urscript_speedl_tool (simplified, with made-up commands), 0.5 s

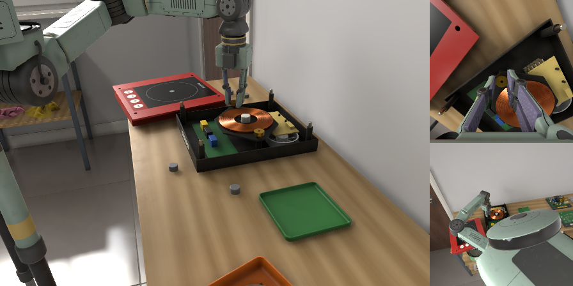R 42 369 894, 0 100 0, 93 0 -37, 22. Base. Camera 441, -2 50 87, 100 3 0

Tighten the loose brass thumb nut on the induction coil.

speedl(in_tool([0.000, 0.001, 0.000, 0.02, 0.00, 2.24]), a=5)
rq_move(228)
set_base([0.000, 0.000, 0.000])
